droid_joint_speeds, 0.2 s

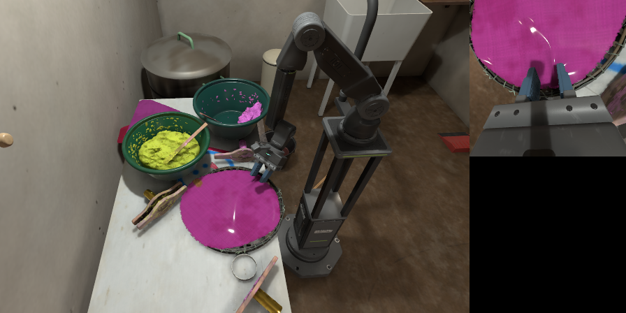R joints 6 43 133 129 39 5, 346 88 809, 50 45 -74, 67 -75 0, 32. Camera 481 690 1599, -5 -66 -75, -100 7 1

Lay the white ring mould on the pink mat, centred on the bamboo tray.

[-0.07, -0.08, 0.02, 0.01, -0.04, 0.07, 0.66]
